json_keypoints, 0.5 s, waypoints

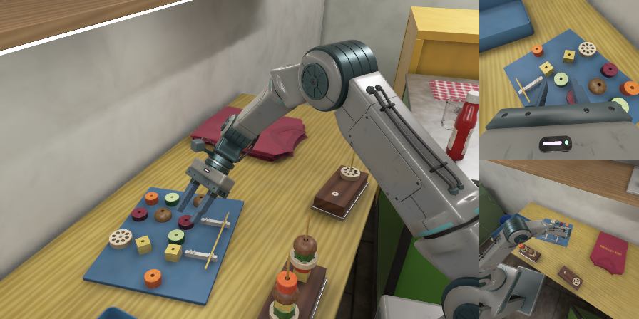R 591 -268 79, 40 60 -69, 84 -55 1, 46. Base. Camera 312 374 657, 20 -82 -53, -97 -23 0
{"arm": {"points": [542.4, -340.7, 162.2, 563.0, -250.3, 79.3, 618.1, -286.4, 79.7]}, "base": [0.0, 0.0, 0.000]}

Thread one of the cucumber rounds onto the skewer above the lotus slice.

{"arm": {"points": [565.5, -330.8, 162.9, 577.7, -239.2, 78.9, 637.6, -273.4, 78.6]}}
